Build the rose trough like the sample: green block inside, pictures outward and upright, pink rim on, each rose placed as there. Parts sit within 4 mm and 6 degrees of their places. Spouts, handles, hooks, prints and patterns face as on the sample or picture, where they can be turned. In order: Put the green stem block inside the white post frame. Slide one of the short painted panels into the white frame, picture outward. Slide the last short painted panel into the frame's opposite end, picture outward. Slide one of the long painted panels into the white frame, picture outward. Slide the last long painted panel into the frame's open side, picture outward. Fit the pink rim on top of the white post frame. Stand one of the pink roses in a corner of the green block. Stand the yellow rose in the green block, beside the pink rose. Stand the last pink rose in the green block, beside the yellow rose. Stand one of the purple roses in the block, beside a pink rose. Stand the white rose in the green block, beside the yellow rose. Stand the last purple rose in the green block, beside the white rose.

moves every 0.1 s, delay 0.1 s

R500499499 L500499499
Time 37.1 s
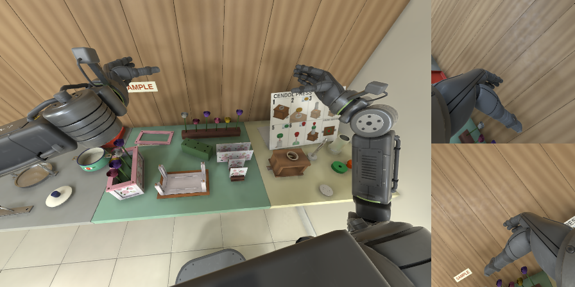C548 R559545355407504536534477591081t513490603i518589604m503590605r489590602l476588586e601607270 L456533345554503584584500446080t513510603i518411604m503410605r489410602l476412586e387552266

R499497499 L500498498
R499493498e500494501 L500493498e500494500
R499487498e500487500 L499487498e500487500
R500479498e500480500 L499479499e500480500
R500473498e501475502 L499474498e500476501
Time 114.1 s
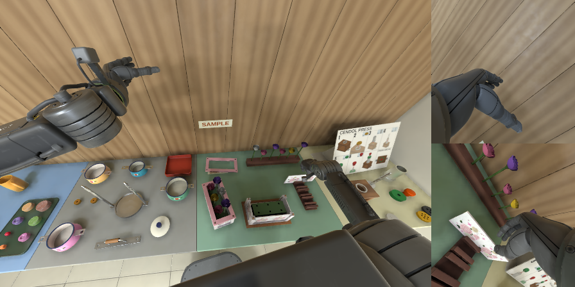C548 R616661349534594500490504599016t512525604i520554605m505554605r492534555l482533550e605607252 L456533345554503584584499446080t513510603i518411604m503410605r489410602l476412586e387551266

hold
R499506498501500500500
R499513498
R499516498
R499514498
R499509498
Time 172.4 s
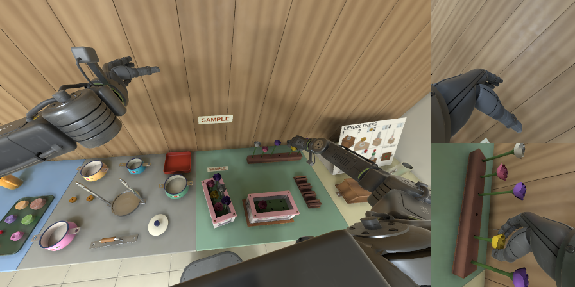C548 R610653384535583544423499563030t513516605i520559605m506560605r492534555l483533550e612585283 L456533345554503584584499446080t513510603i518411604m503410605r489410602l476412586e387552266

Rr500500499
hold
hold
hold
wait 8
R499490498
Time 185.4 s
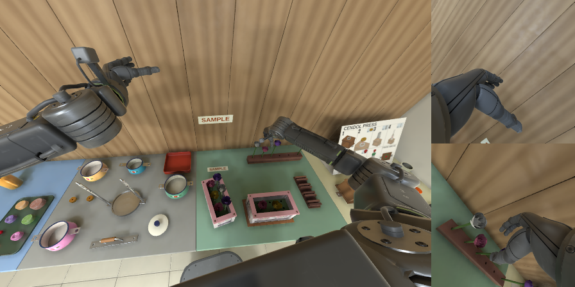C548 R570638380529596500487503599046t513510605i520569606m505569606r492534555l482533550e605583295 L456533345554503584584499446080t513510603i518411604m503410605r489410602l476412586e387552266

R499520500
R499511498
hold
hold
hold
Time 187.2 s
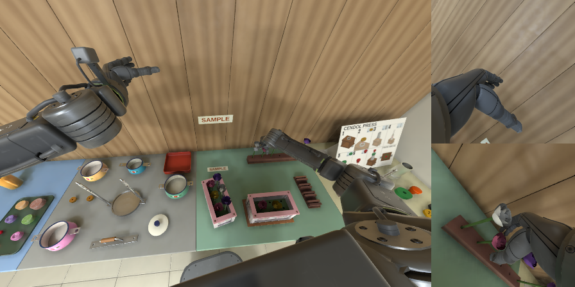C548 R569653380529596499491504599046t513510605i520569606m505569606r492534555l482533550e599591296 L456533345554503584584499446080t513510603i518411604m503410605r489410602l476412586e387552266

hold
Rt500504500i500497500m500497500
Rt500507500i500495500m500494500
Ri500495500
Rt500505500i500494500m500494500
Rt500505500i500494500m500494500
Rt500505500i500494500m500494500
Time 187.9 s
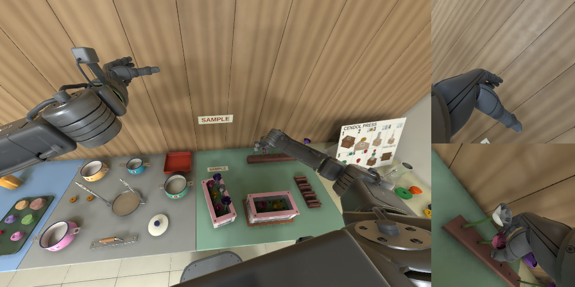C548 R569653380529596499491504599034t513517605i520563606m505563606r492534555l482533550e599591296 L456533345554503584584499446080t513510603i518411604m503410605r489410602l476412586e387552266

Rt500500499i500494499m500499499
Rt500503499i500499499m500498499
Rr500500499l500500499
hold
hold
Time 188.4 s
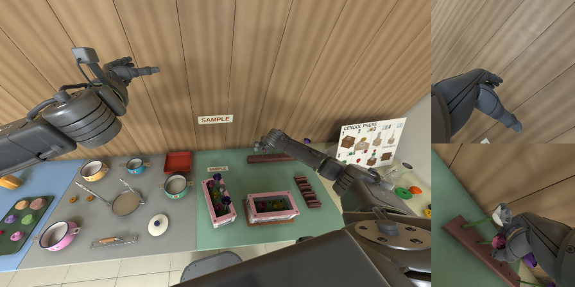C548 R569653380529596499491504599030t513517605i520559605m505559605r492534555l482533550e599591296 L456533345554503584584499446080t513510603i518411604m503410605r489410602l476412586e387552266

Rt500502500m500499500
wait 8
R500490499
R500479499
R500463498500499500500
R499453496500496500500
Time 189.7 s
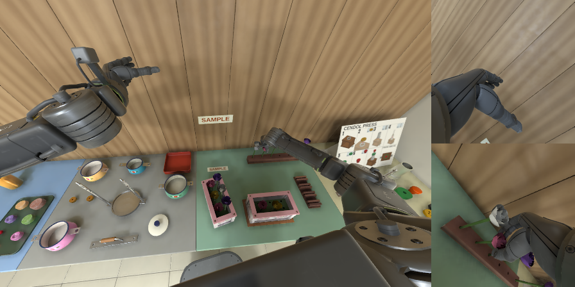C548 R569650380529596499491504599030t513517605i520559605m505560606r492534554l482533549e600590296 L456533345554503584584499446080t513510603i518411604m503410605r489410602l476412586e387552266

R500452491500489500500
R501458486500483500500
R501466482500479500500
R501472480500478500500
R501477478500477500500
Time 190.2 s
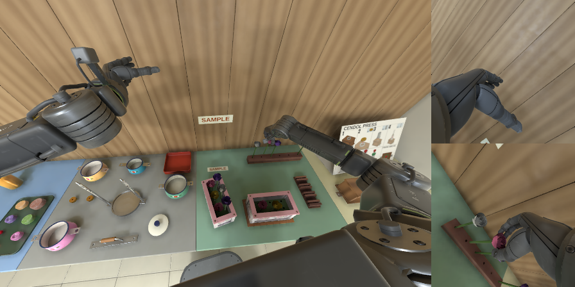C548 R570631377529596505473503596030t513517605i520559605m505560606r492534554l482533549e609580292 L456533345554503584584499446080t513510603i518411604m503410605r489410602l476412586e387552266

R502479477500477500500
R502481476500477500500
R502482474500477500500
R502483473500477500500
R502484473501476500500
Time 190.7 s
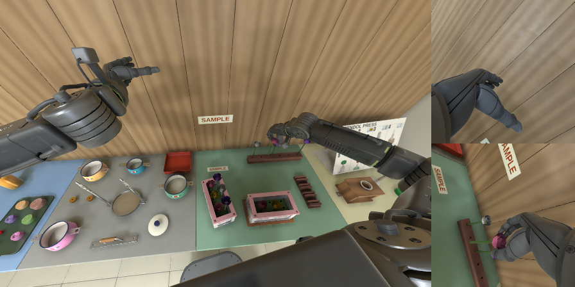C548 R570622367526595515442503581030t513517605i520559605m505560606r492534554l482533549e619567284 L456533345554503584584500446080t513510603i518411604m503410605r489410602l476412586e387552266

R502486472501476500500
R502487472500477501500
R503488471500477501500
R503489471500477501500
R503490471501477500500
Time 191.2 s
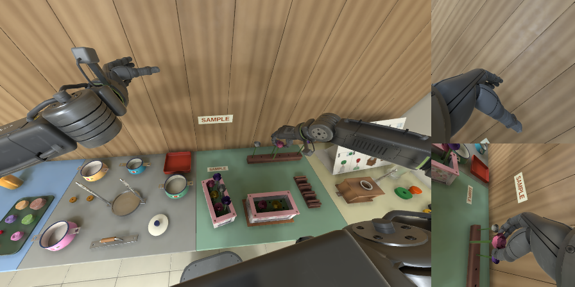C548 R571616355519595524417503555030t513517605i520559605m505560606r492534554l482533549e624552275 L456533345554503584584500446080t513510603i518411604m503410605r489410602l476412586e387552266

R502491471501477500500
R503492471500477500500e503482483
R503493470500477501500e502488484
R503494470500477501500
R503495470501477501500
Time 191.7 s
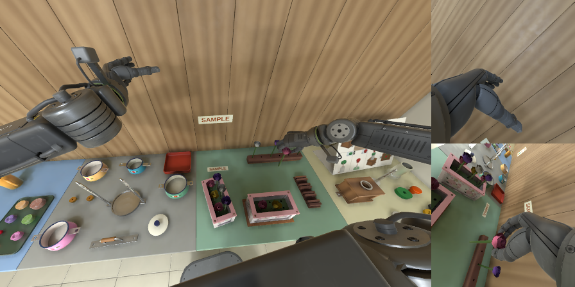C548 R573612343509595530403502522030t513517605i520559605m505560606r492534554l482533549e626541267 L456533345554503584584499446080t513510603i518411604m503410605r489410602l476412586e387552266

R503496470501477501500
R503497470500477500500
R503498470500476500500
R502500470500476500500
R503502470500477501500
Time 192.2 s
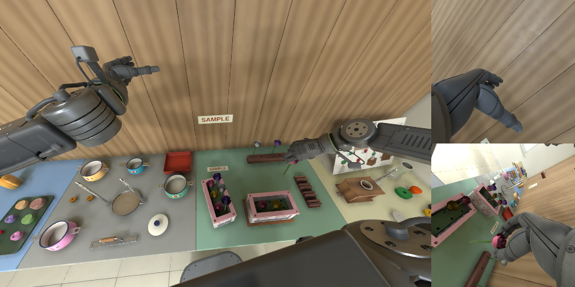C548 R574610330497595532401502487030t513517605i520559605m505560606r492534554l482533549e626537261 L455533345554503584584500446080t513510603i518411604m503410605r489410602l476412586e387552266

R503503470500477501500
R503505470500477501500
R502506471500477500500
R502510472500477500500
R502512474500477500500
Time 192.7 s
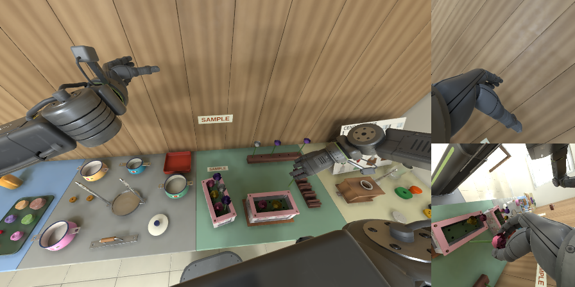C548 R575612317485594530412501453030t513517605i520559605m505560606r492534554l482533549e627536257 L455533345554503584584500446080t513510603i518411604m503410605r489410602l476412586e387552267

R502517475500478501500
R502520478500479501500
R502526482500483500500
R501529486500488500500
R500526491500493500500
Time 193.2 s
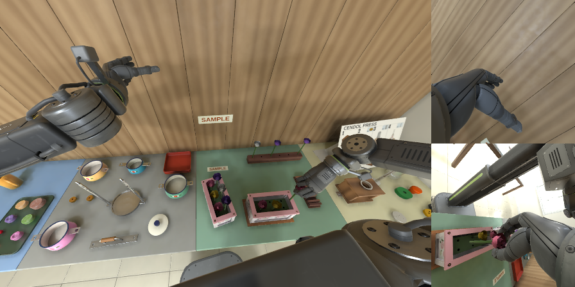C548 R576620307475594524432500427030t513517605i520559605m505560606r492534554l482533549e627539259 L455533345554503584584499446080t513510603i518411604m503410605r489410602l476412586e387552267

R500519495
R500511498
hold
hold
R499499499
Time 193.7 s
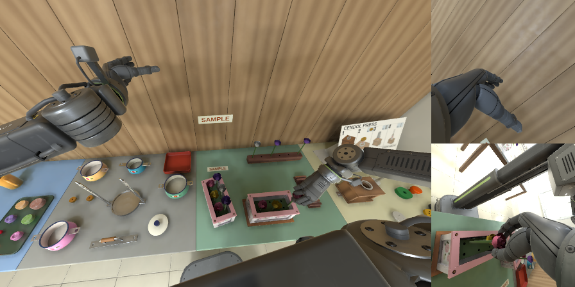C548 R576629305473594522437500422030t513517605i520559605m505560606r492534554l482533549e627542263 L455533345554503584584499446080t513510603i518411604m503410605r489410602l476412586e387552266

hold
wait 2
R499506499501500500500
R499513499502500501500
R499518499502500502500
R500519499502500502500
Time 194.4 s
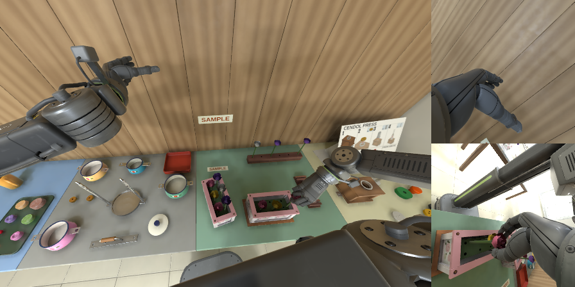C548 R576632305473593523437501422030t513517605i520559605m505560606r492534554l482533549e627543264 L455533345554503584584499446080t513510603i518411604m503410605r489410602l476412586e387552267

R499516499
R500512499
R499507499
hold
hold
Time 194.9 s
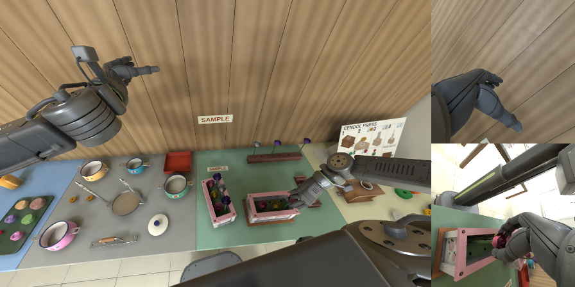C548 R576638305471593524437500422030t513517605i520559605m505560606r492534554l482533549e627546266 L455533345554503584584499446080t513510603i518411604m503410605r489410602l476412586e387552266

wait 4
R499506498501500499500
R499514497
R499519497502500499500
R499519497502500499500
R499516497502500499500
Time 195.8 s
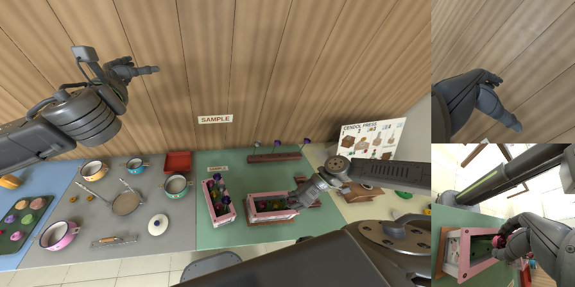C548 R576642305472593525437502423030t513517605i520559605m505560606r492534554l482533549e626548268 L455533345554503584584499446080t513510603i518411604m503410605r489410602l476412586e387552267

R499511498
R499506498501500499500
hold
hold
hold
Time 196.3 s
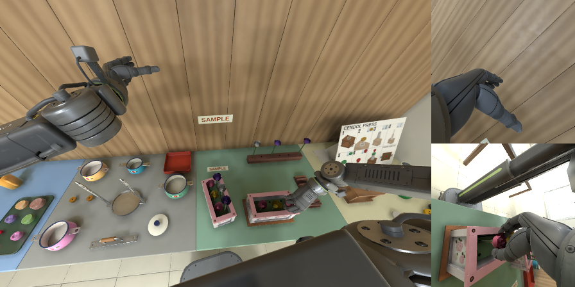C548 R576647305473592527437504423030t513517605i520559605m505560606r492534554l482533549e626551269 L455533345554503584584499446080t513510603i518411604m503410605r489410602l476412586e387552266

hold
Rt500501500m500499500
Rt500499500i500501500m500501500
Rt500498500i500502500m500502500
Rt500498500i500503500m500503500
Rt500497500i500503500m500503500
Rt500494500i500507501m500508500r500500501
Rm500506500l500500501
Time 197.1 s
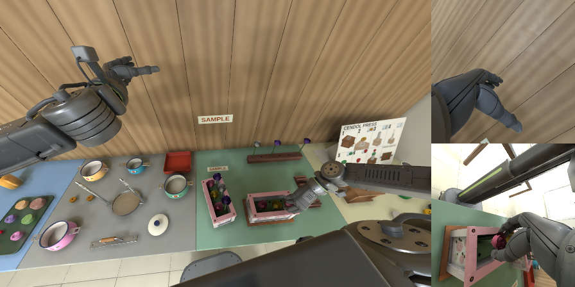C548 R576647305473592527437504423035t513515605i520562605m505563606r492534554l482533549e626551269 L455533345554503584584499446080t513510603i518411604m503410605r489410602l476412586e387552266

Ri500504500m500504499
hold
hold
hold
R499489499i499501500
R500478500500501500500
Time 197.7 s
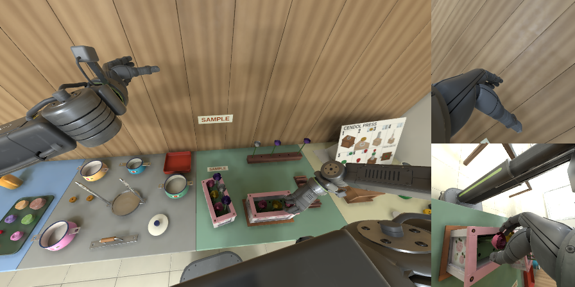C548 R576647304473592527437504423046t513510605i520568605m505569605r492534555l482533550e626551269 L455533345554503584584499446080t513510603i518411604m503410605r489410602l476412586e387552266

R500462505500504500500
R501452513500508501500
R502452525500514502500
R504458537500518502500
R505468547500521503500
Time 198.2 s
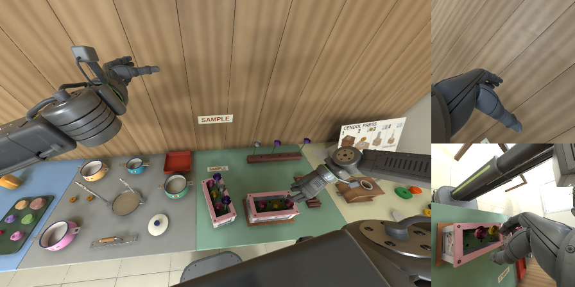C548 R576629311476592530428504431046t513510605i520569605m505569605r492534555l482533550e627543264 L456533345554503584584500446080t513510603i518411604m503410605r489410602l476412586e387552267

R506476553500522503500
R506483556501523503500
R507488557501523502500
R506492558501523502500
R506495558502523502500
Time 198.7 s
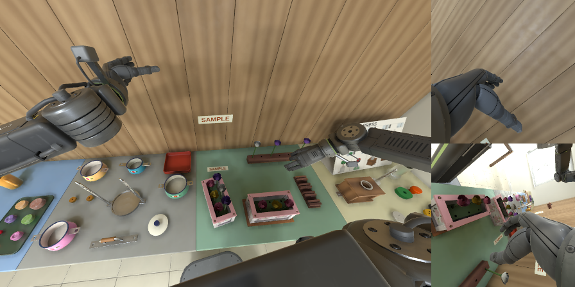C548 R579620335484592537409500459046t513510605i519569605m505569605r492534555l482533550e626546267 L455533345554504584584499446080t513510603i518411604m503410605r489410602l476412586e387552266

R506499558502523502500
R506502558502523502500
R506506558502523502500
R506510558503523502500
R505514555503522501500
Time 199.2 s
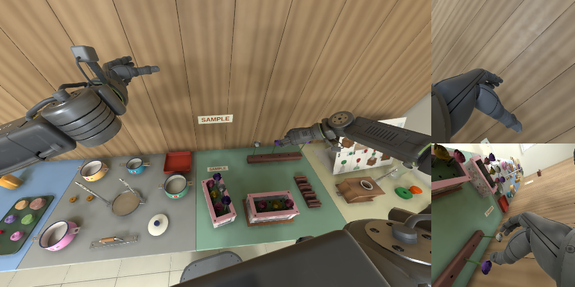C548 R583621362494591542400497493046t513510605i519569605m505569605r492534555l482533550e623556278 L456533345554504584584499446080t513510603i518411604m503410605r489410602l476412586e387552266

R504518550503520501500
R503523539502514500500
R501526528502509500500
R500524514e487513515
R499518505501502499500
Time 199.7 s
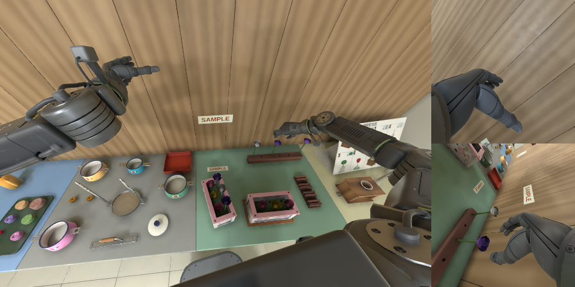C548 R584630381502590544401495516046t513510605i519569605m505569605r492534555l482533550e615568290 L456533345554504584584499446080t513510603i518411604m503410605r489410602l476412586e387552266

R499510500
hold
hold
hold
hold
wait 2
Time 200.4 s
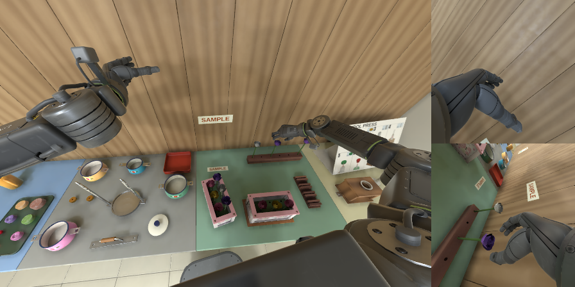C548 R584635382503590544401495517046t513510605i519569605m505569605r492534555l482533550e613570292 L456533345554503584584499446080t513510603i518411604m503410605r489410602l476412586e387552266

hold
hold
R499498498
hold
hold
R500499498
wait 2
R499504499
R499510499
R499515499
R499516498
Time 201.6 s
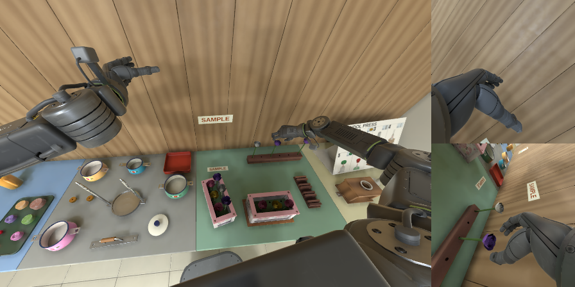C548 R584636382503590544402495517046t513510605i519569605m505569605r492534555l482533550e613570292 L456533345554503584584500446080t513510603i518411604m503410605r489410602l476412586e387552266

R499514498
R498510498
R499505498
hold
hold
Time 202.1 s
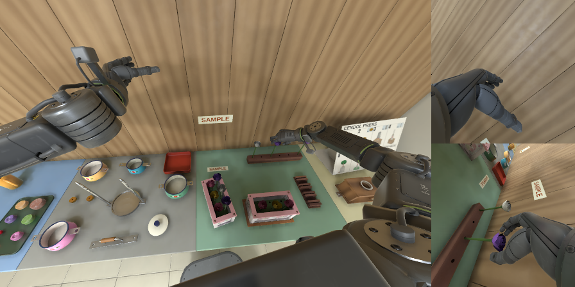C548 R584642382503590544401495517046t513510605i519569605m505569605r492534555l482533550e611574293 L456533345554503584584499446080t513510603i518411604m503410605r489410602l476412586e387552266

R499499499
hold
Rt500503500i500497500m500498500
Rt500505500i500495500m500495500
hold
Rt500505500i500495500m500495500
Rt500504500i500495500m500496500
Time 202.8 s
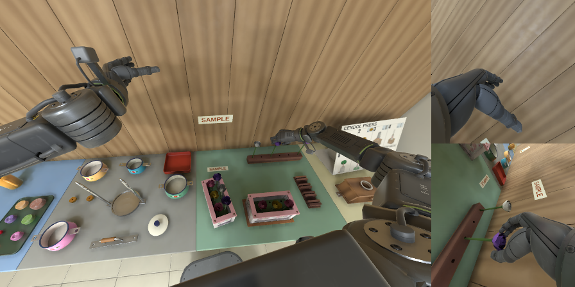C548 R584642382503590544401495517038t513514605i519564605m505564605r492534555l482533550e611574293 L456533345554503584584499446080t513510603i518411604m503410605r489410602l476412586e387552266

Rt500504500i500495500m500496500
Rt500505500i500498500m500496500
Rt500505500i500501500m500496500
Rt500502500i500498500m500499500
Rt500501499l500500499
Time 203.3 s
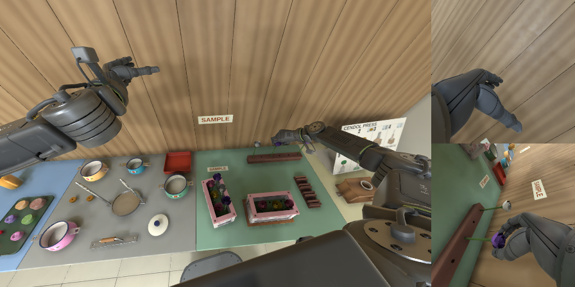C548 R584642382503590544401495517030t513518605i520562606m505560605r492534555l482533550e611574293 L456533345554503584584499446080t513510603i518411604m503410605r489410602l476412586e387552266

Rm500500499r500500499
Rt500502499
hold
hold
Rl501500500
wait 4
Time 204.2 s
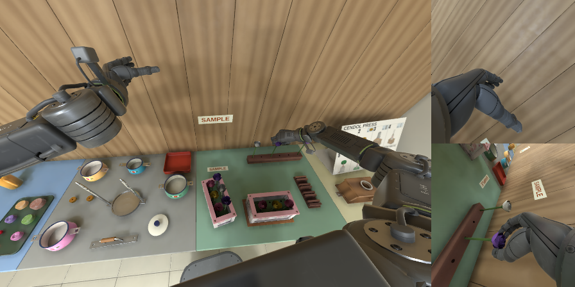C548 R584642382503590544401495517030t513518604i520560606m505560605r492534554l483533549e611574293 L456533345554503584584499446080t513510603i518411604m503410605r489410602l476412586e387552266

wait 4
R499490499
R499479498
R499463497
R498452495501497500500
R494448487501491500500
R490451478500484499500
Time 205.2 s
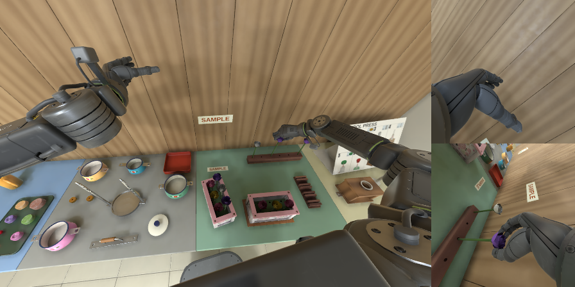C548 R584631381503589545401496516030t513518604i520560606m505560605r492534554l483533549e614568291 L456533345554503584584500446080t513510603i518411604m503410605r489410602l476412586e387552266

R486459470500480499500
R483466465500478499500
R481473461501477499500
R480478458501476499500
R479483456500476500500
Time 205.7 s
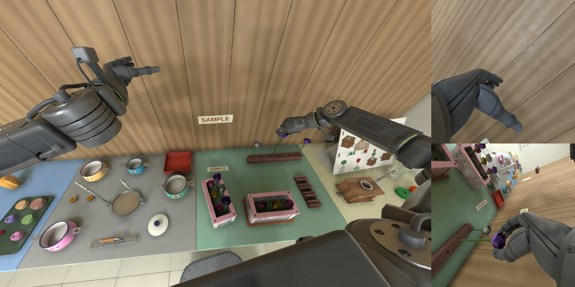C548 R578614369492589545401498487030t513518604i520560606m505560605r492534554l483533549e620560284 L456533345554503584584500446080t513510603i518411604m503410605r489410602l476412586e387552266

R478486456500476500500
R478489455500477500500
R478492455500477500500
R478494455500477500500
R477496455501476500500
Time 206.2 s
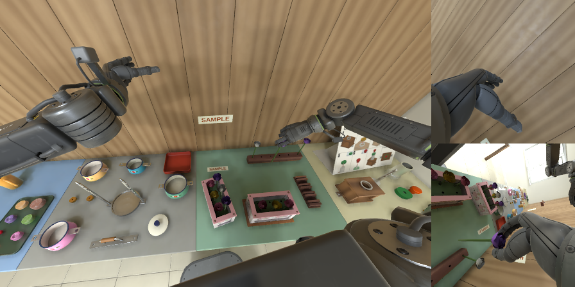C548 R568608350478588541411499454030t513518604i520560606m505560605r492534554l483533549e623554277 L456533345554503584584500446080t513510603i518411604m503410605r489410602l476412586e387552266

R477498454501476500500
R477500454501476500500
R477503455500477500500
R477505455500477500500
R478509456500477500500
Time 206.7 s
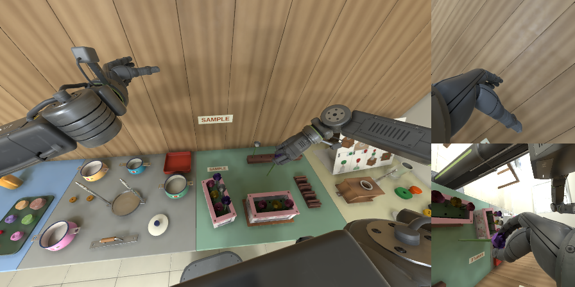C548 R558607330465588532433501425030t513518604i520560606m505560605r492534554l483533549e625551274 L456533345554503584584500446080t513510603i518411604m503410605r489410602l476412586e387552266

R479513458501479500500
R481518464500484500500
R485522472500489500500
R491521483
R496517491
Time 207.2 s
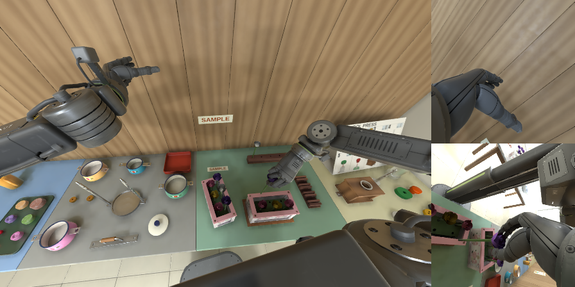C548 R550614313458588522457502410030t513518604i520560606m505560605r492534554l483533549e625552274 L456533345554503584584499446080t513510603i518411604m503410605r489410602l476412586e387552266

R499510496
hold
hold
hold
hold
hold
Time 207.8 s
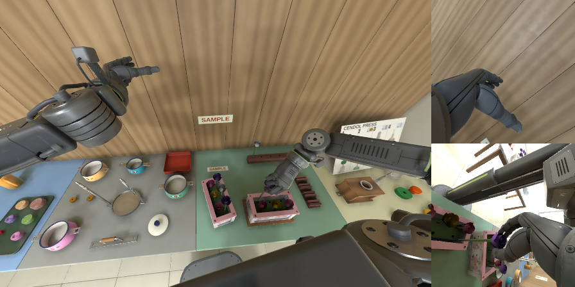C548 R549618310457588521459502409030t513518604i520560606m505560605r492534554l483533549e624554275 L456533345554503584584499446080t513510603i518411604m503410605r489410602l476412586e387552266

hold
R499506498499500499500
R499513498497500498500
R499518498497500498500
R499518498497500498500
R499516498
R499512498
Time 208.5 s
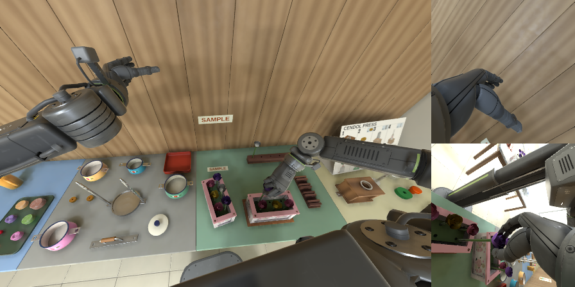C548 R549624310459589518459500409030t513518604i520560606m505560605r492534554l483533549e623557277 L456533345554503584584499446080t513510603i518411604m503410605r489410602l476412586e387552266

hold
R500502499
hold
hold
hold
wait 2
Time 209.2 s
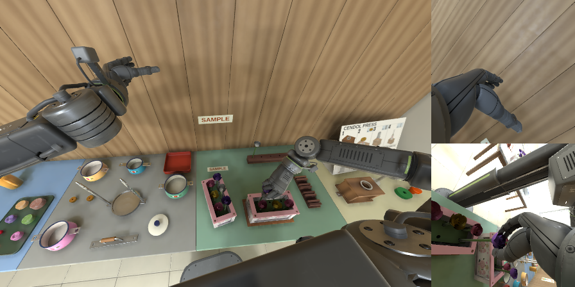C548 R549627310460590517459499409030t513518604i520560606m505560605r492534554l483533549e623558278 L456533345554503584584499446080t513510603i518411604m503410605r489410602l476412586e387552266

R498507499500500499500
R498514500499500497500
R497519500498500497500
R497519501498500497500e494511511
R497516500499500497500
R498511500
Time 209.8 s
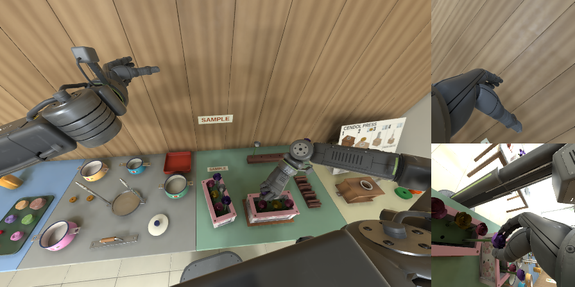C548 R548633310463591516459499409030t513518604i520560606m505560605r492534554l483533549e621562281 L456533345554503584584499446080t513510603i518411604m503410605r489410602l476412586e387552266

R499506499
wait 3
Ri500499500
Rt500501500
Rt500499500i500501500m500501500
Rt500498500m500502500
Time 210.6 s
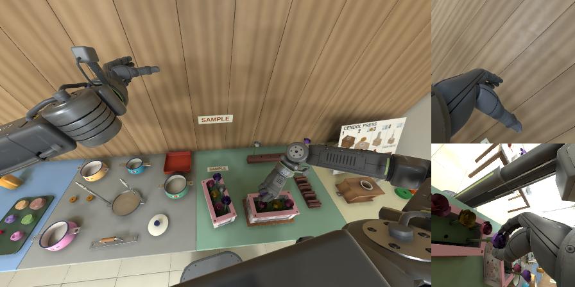C548 R548636311464592515459499409030t513518604i520561606m505560605r492534554l483533549e620564283 L456533345554503584584499446080t513510603i518411604m503410605r489410602l476412586e387552266

Rt500498500i500502500m500503500
Rt500497500i500503500m500503500
Rt500494500i500508499m500506500
R499500499r500500501l500500501
Rt500496500i500504500
hold
